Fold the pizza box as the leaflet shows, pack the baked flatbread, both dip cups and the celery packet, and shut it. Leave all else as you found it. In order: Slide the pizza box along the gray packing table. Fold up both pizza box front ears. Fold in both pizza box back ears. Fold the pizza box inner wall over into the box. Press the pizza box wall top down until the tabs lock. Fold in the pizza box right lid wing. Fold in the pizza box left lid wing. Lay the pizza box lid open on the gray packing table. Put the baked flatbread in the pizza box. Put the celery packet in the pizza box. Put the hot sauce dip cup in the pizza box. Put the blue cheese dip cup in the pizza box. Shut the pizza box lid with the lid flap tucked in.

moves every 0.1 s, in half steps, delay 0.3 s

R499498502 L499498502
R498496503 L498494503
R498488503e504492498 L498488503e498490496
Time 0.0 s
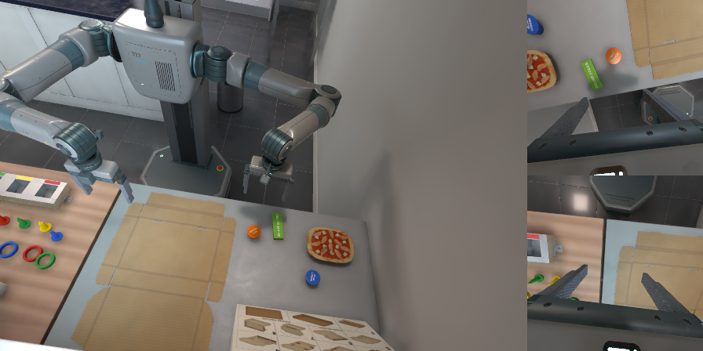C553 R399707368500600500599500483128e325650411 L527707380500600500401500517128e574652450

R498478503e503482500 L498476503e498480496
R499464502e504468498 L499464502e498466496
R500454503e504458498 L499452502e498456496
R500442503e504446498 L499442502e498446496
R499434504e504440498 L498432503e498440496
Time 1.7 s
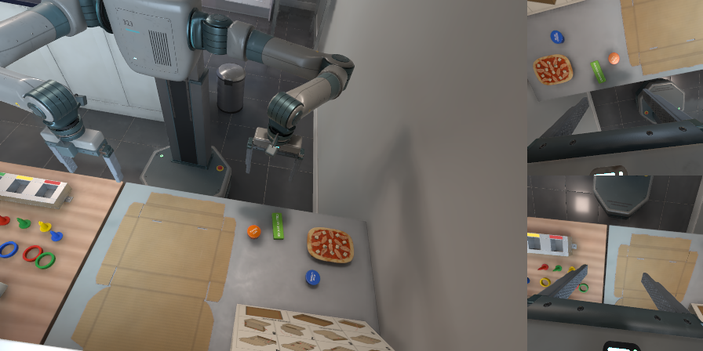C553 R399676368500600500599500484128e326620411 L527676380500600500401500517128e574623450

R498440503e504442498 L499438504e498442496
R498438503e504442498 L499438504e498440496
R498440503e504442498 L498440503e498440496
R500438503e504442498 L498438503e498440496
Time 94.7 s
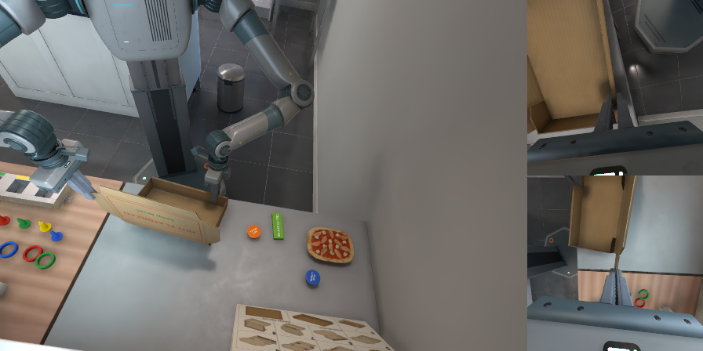C553 R399684354511599503478506403002e309620372 L482732386496599484523517596009e549652453

L497502498512498497500
R502506507
hold
hold
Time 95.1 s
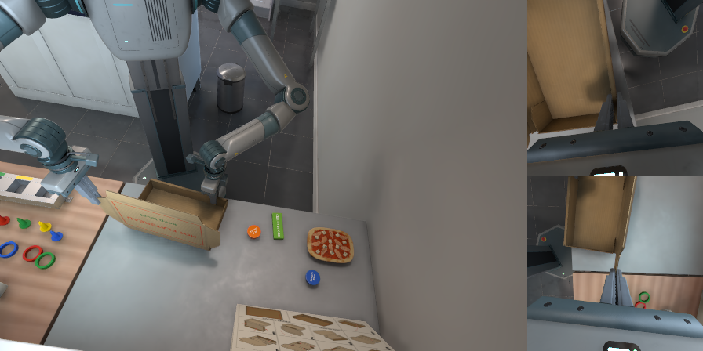C553 R399692355510600500478502402002e310623372 L482732385499600499523501597009e544650444

L497502500498498499521
hold
hold
R500498503499500502500
hold
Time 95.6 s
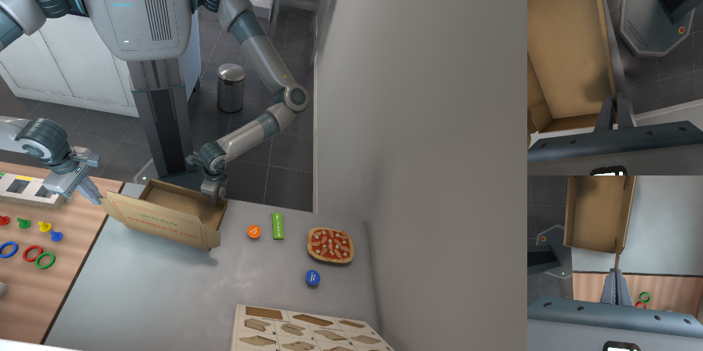C553 R399692355509600500478502402002e310624373 L482732385500600501523499597009e543650442

hold
hold
L500486500
L500470500
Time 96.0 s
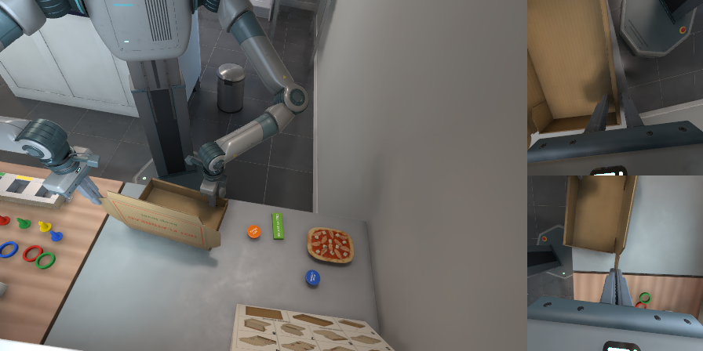C553 R399692355510600500478502402002e310624372 L481733385500600500522500598030e542650442

L503438492
L505414484500500500504
L507392465
L511382450500500500503
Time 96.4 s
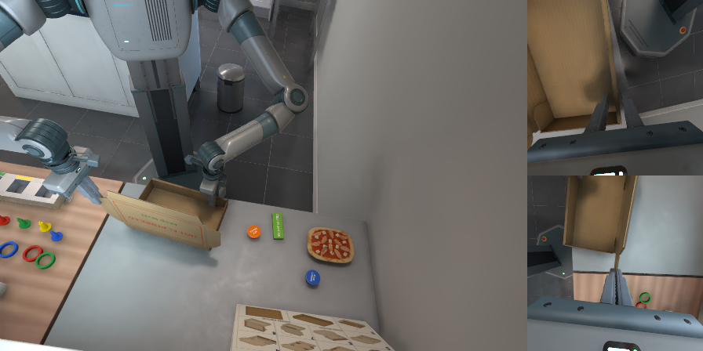C553 R399692355510600500478502402002e310624373 L481731385500600500522500598030e543650442

L514378437
L514376430500500500504
L515378425
L516380424
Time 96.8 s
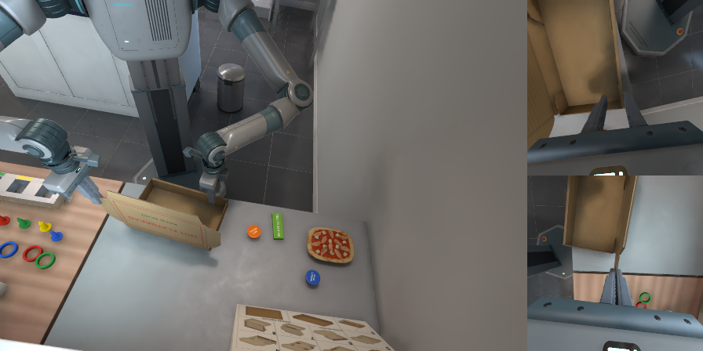C553 R399692355510600500478502402002e310624373 L482716380500600500522500598037e544642438

L517388420502500501500
L519398414500500503503
L521420402502500507500
L524442392504500508500
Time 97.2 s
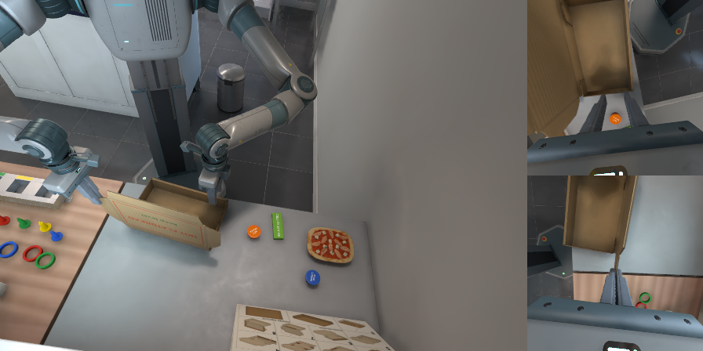C553 R399692355510600500478502402002e310624373 L485696367500600500522500598041e543631429

L523464386503500510500
L523480393503500510500
L518490415
L514494443501500506500
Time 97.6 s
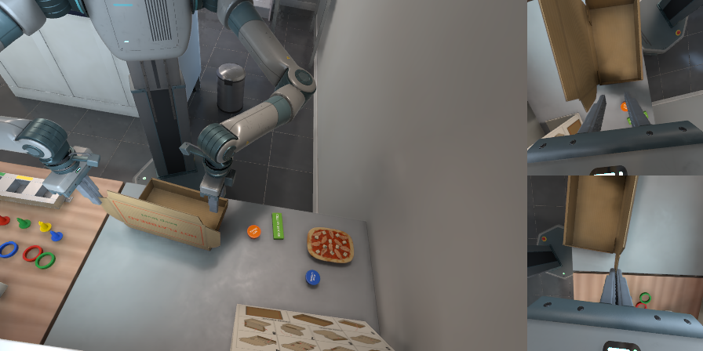C553 R399692355510600500478502402002e310624373 L488681351497600502522499598044e538622421

R500498503 L509496469
hold
hold
hold
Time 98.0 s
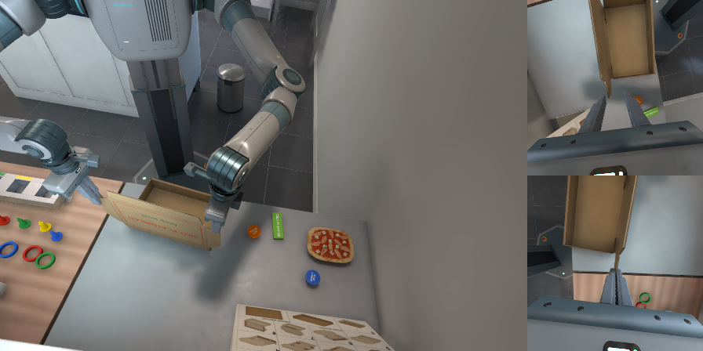C553 R399692355510600500478502402002e310624373 L491679336492600504522497597044e528617412

hold
hold
hold
L502498507
hold
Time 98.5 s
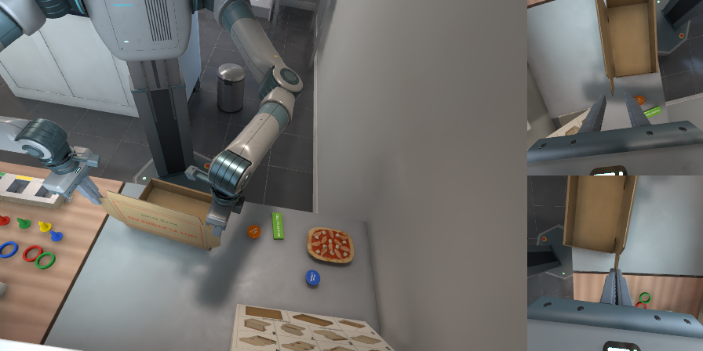C553 R399692355510600500478502402002e310624373 L491679334492600504522498597044e527617412

hold
hold
hold
L500512503500500500497
L500528503e493508499
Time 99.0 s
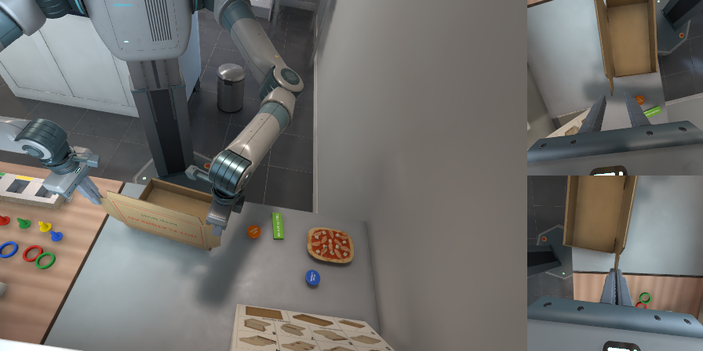C553 R399692355510600500478502402002e310624373 L492679334492600504522498597044e527617412

L502552504500500500490
L502566504500500500489
L502564504
L501552506
L501530506
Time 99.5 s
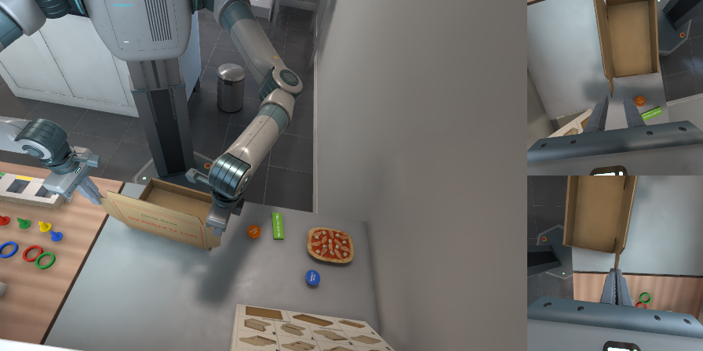C553 R399693355510600500478502402002e310624373 L491682334492600504522498597033e527618412

L502512504498500499470
hold
hold
hold
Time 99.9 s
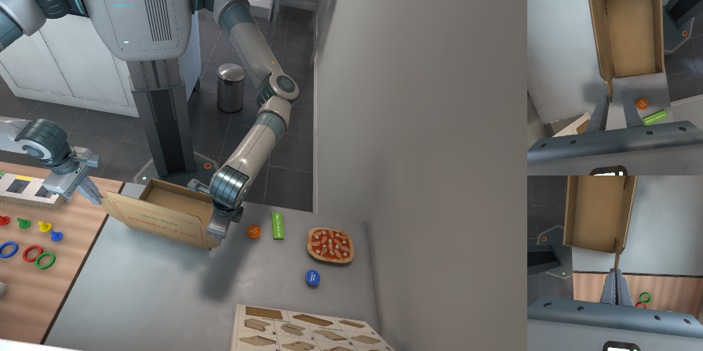C553 R399692355510600500478502402002e310624373 L491692334492600504522498597030e525623413

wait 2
R500498503499504502500 L502498504500496500500
R503498510499522502500 L501498511498478499500
R506498518499542502500 L502498520498456499500
R509496525500564503500 L502498527498436499500
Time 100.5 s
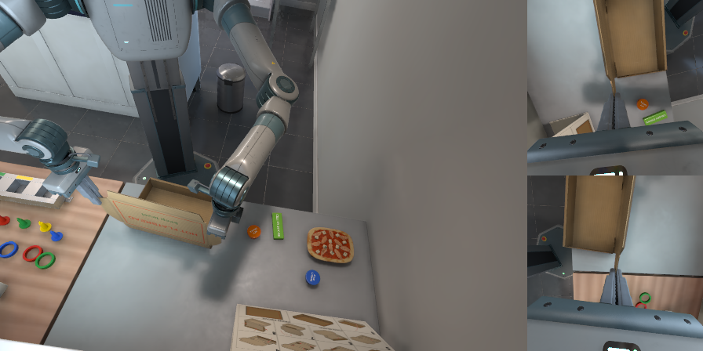C553 R399693355510600500478502402002e310624373 L492693334492600504522498597002e525623413

R515496530500576503500 L500498533498424499500
R521496529500586503500 L496498535500414500500
R523498528502594501500 L490498535501406498500e523522526
R529498525502600501500e545526487 L486498535501400498500e518522522
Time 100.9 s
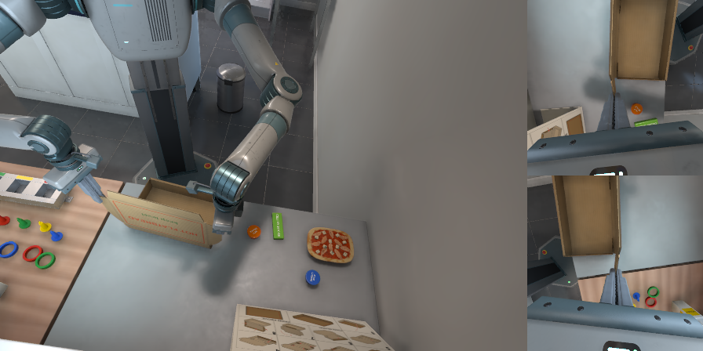C553 R400692357509600498455502410002e310625373 L492692337492600502498498600002e528625415

R534498522502606501500 L478498534500396497500e511522519
R538498517502608501500 L474500530498392499500e503528515
R541498512502610501500 L468500528498390499500
R542498508502612501500 L464498523498388499500
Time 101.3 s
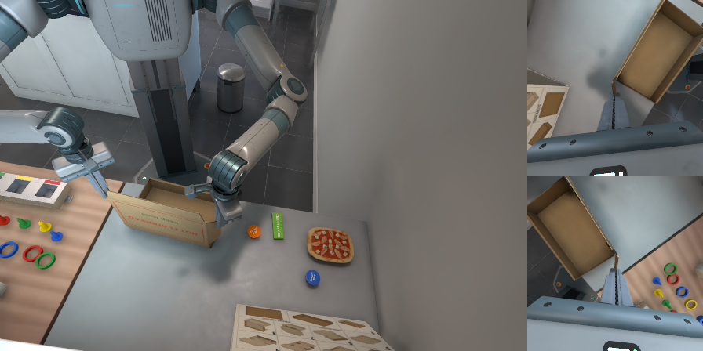C553 R404692361505600494416501446002e314629372 L490692342493600497447499585002e533628420

R543498500502612501500e569522483 L461498518498388499500
R541498496502610501500e564504479 L459498511498390499500
R539496490502608501500e557480473 L461500505498392499500
R535496484500606500500e553484478 L461500498498394499500
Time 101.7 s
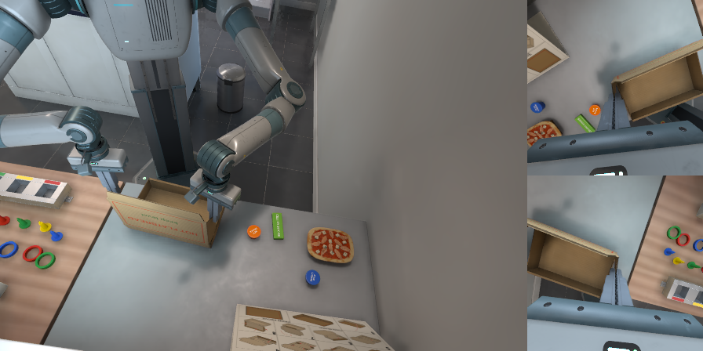C553 R410692363500600493400500505002e324635370 L486692347498600494407500538002e533633422

R530496481500602500500e547496486 L464500494498398499500
R524498478500596500500e538510494 L467500490498404499500
R521498476500588500500 L471500488497410498500
R516496477497580500500 L475500486497420498500
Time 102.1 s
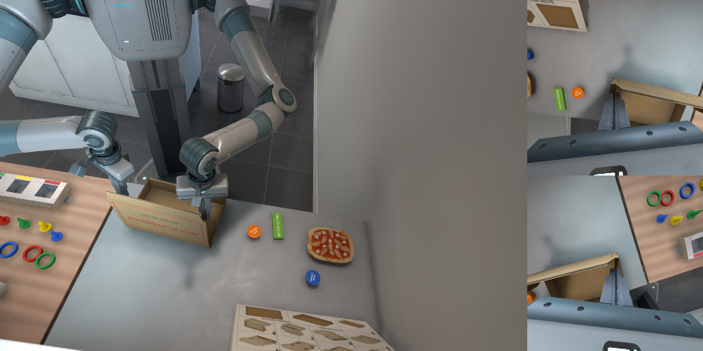C553 R416692361494600495422498562002e334634366 L479692347503600494403501477002e527638420

R512496479497570500500 L481500485497430498500e464500482
R507496488498548499500 L487500490497452500500e478494486
R505496494498526499500
hold
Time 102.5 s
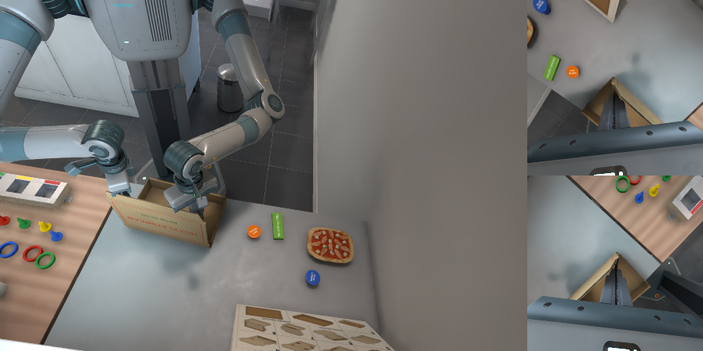C553 R419692357492600499461498592002e340636365 L474692344506600496426502433002e518641417

hold
hold
hold
hold
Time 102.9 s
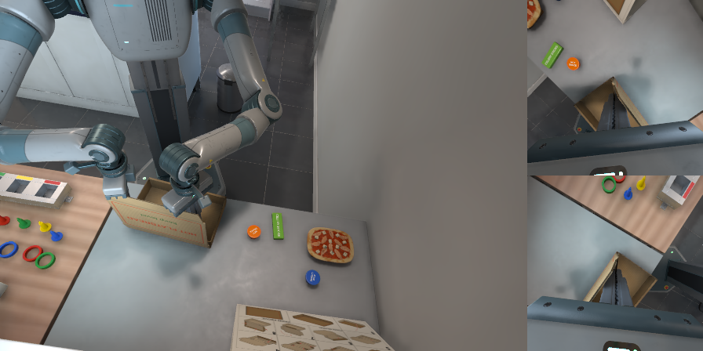C553 R420692355491600500475498597002e342637365 L473692343507600497436502423002e516640415

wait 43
R502498504500498497500 L500498503500500500500
R500498510500478497500 L505498509500520500500
R495498519500452497500 L513498515500546500500
R489496527498426496500 L522498520499574502500
R484496530498408496500 L531498522500592503500
R478496531498400496500 L535498520500600503500
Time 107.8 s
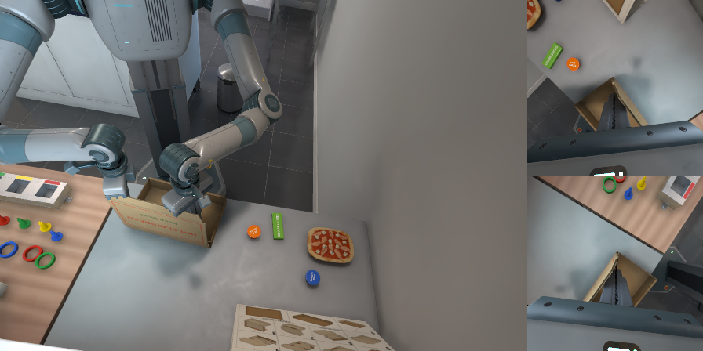C553 R419692355491600500473498596002e342637365 L473692343507600497434502425002e516640415

R475496529500398497500 L537500514500602503500
R472496523500406497500 L534500509500594503500e546472516
R474498517498418499500 L531500506502582501500
R481498511498446499500 L520498503500556500500
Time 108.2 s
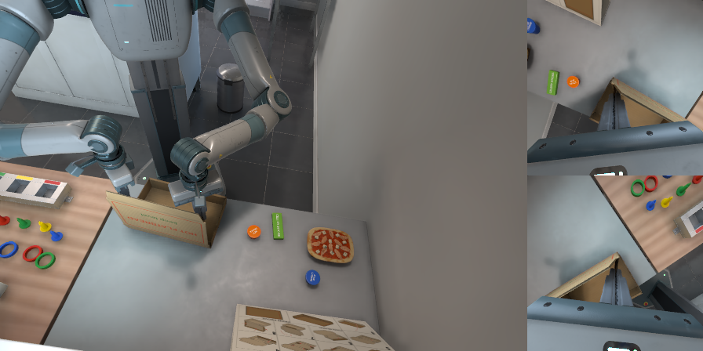C553 R417692360494600496432499573002e337634365 L477692346504600494407501463002e525638419

R489498507498472499500
hold
hold
hold
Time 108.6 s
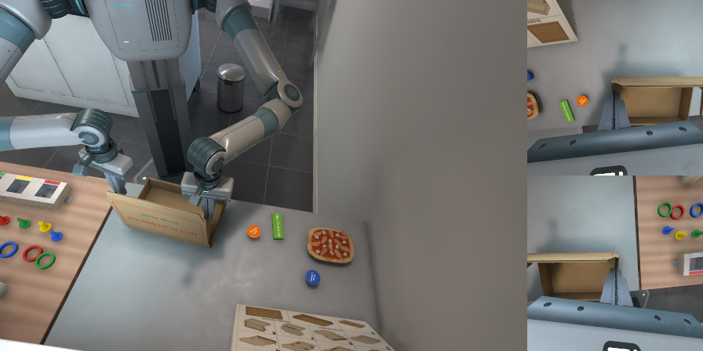C553 R413692363498600494405500532002e330631366 L482692347499600493401500511002e532634421

R502496501500500500512
hold
hold
L500498503
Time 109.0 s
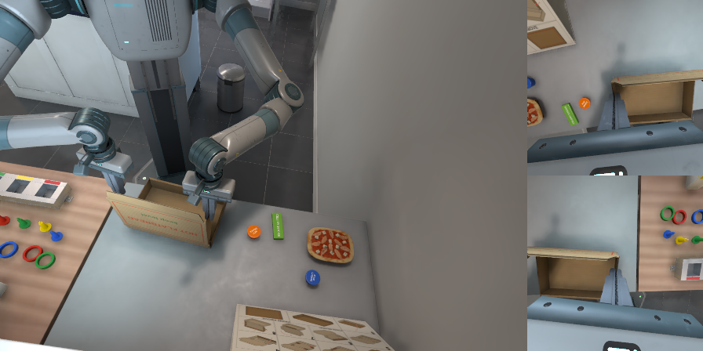C553 R412692363498600494404500528002e329631366 L483692347499600493401500515002e532634421

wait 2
R500500503497500500500
R499504502492500501500
R498508499483500505500
R496516492466500511500e528508494
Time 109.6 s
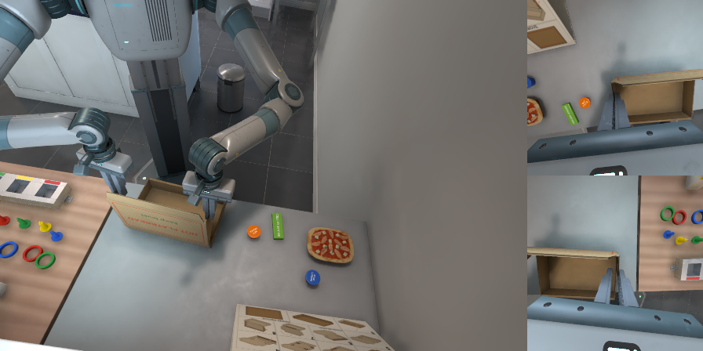C553 R413692363498600494404500528014e329631366 L483692347499600493401500515002e532634421

R495524486449500516500e547512491
R495530483434500519500e569502483
R496530482424500522500e594490474
R496526482424500522500e611482472
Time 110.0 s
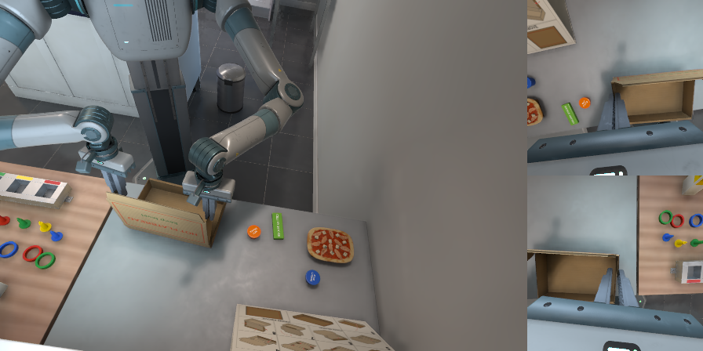C553 R412694362496599486404500528014e331632366 L483692347499600494401500515002e532634421

R495522483428500520500e620486477
R497516488445500515500e602492486
R496510492461500510486e576498494
R498504496479500507500e542498498
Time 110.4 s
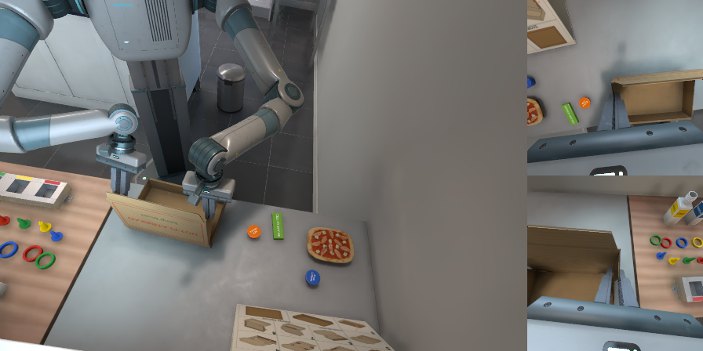C553 R411699359484585449404500529014e344631363 L483692347499600494401500515002e532634421

hold
hold
hold
hold
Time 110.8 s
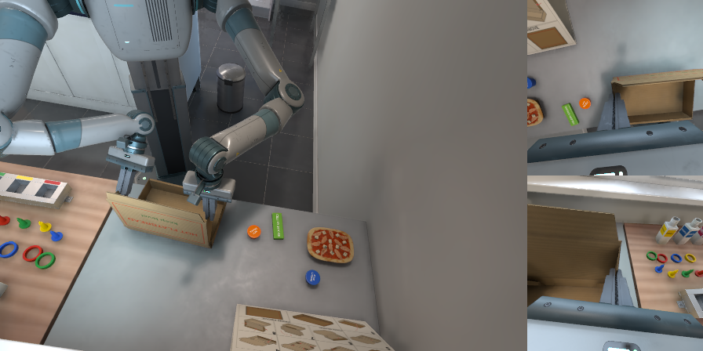C553 R411701357479567429404500529002e358630361 L483692347499600492401500515002e532634422

L500498503504500501522
hold
L500498503503500500500
hold
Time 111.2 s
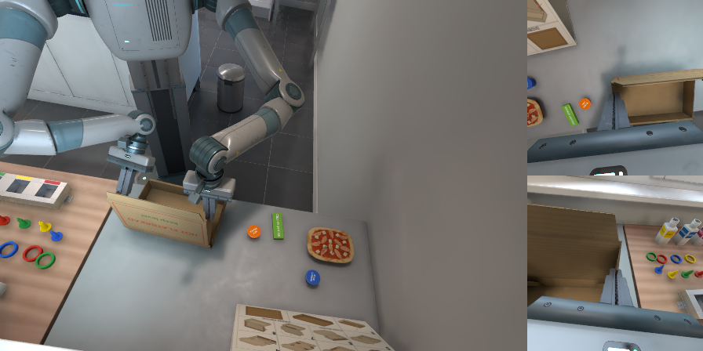C553 R411701357479567429404500529002e358630361 L483692347499600492401500515002e533634422

L498496503
L499484502
L499466502
L497436500500496500500
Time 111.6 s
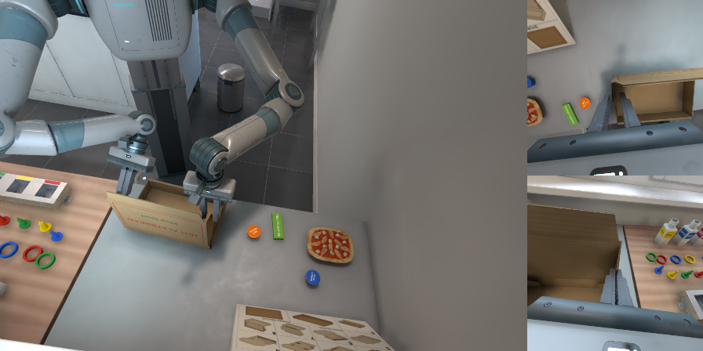C553 R411701357478566428404500529002e359630361 L483692347499600493401500515024e532634422

L494412498502490501507
L487394495504472501500
L476392492507452501510e480422457
L467402487510426500500e473406451
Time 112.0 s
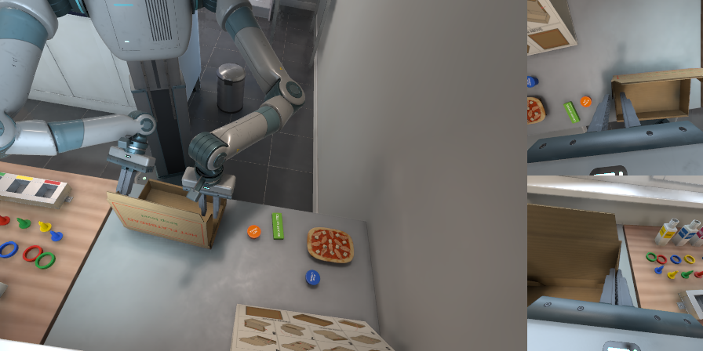C553 R411701357478566428404500529002e359630361 L483686347499600493401500514024e533632421

L460418484510408500504e464406449
L454444484509396502500e459424455
L450466486507392501500e457444464
L450486486504390501500e457470471
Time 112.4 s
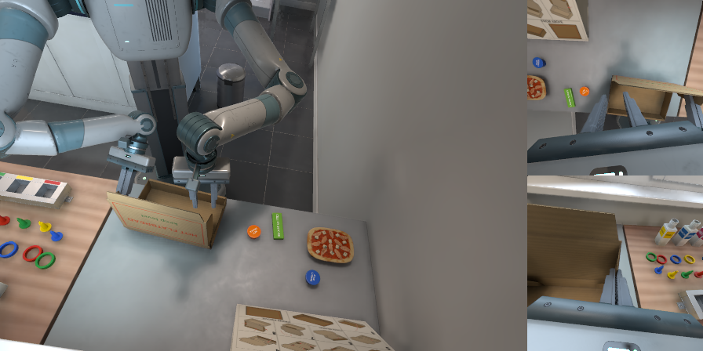C553 R411701357478566428404500529002e359630361 L479670345500600497401499485042e530621415

L451498487503390500500e451490472
L453506489501396498500
L459506491501406498503
L469504494500430500500
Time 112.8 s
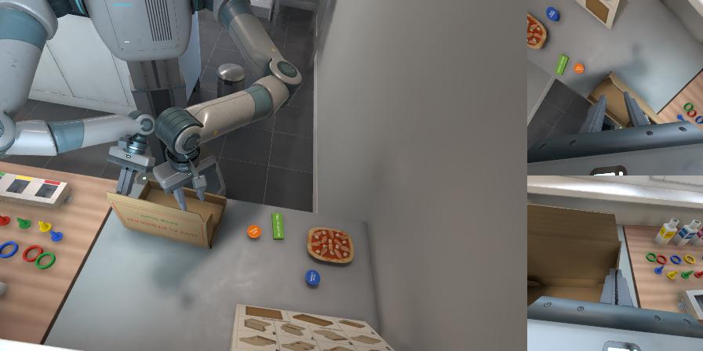C553 R411701357479566428404500528002e359630361 L471664342500600501428501431042e524610409

L480502497500452500500
L490502500500474500500
hold
hold
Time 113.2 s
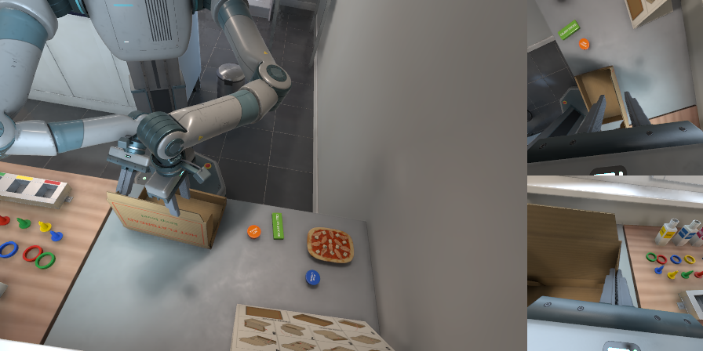C553 R411701357479566428404500528002e359630361 L465665340500600502471502404045e517611405

hold
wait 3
L500508503500500500496
L500520503500500500488
L499540504
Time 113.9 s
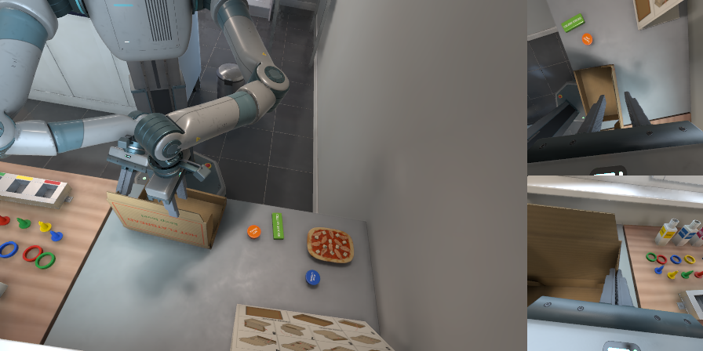C553 R411701357479566428404500528002e359630361 L464666340500600502478502402045e516612405

L499552504498500499497
L499550504
L500538503500500500470
L500522503
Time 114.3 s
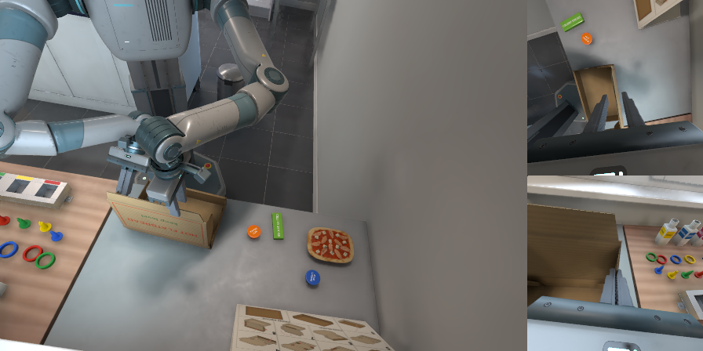C553 R411701357479566428404500528002e359630361 L464668340500600502478502402033e516614405

hold
L502512504500502500500
hold
hold
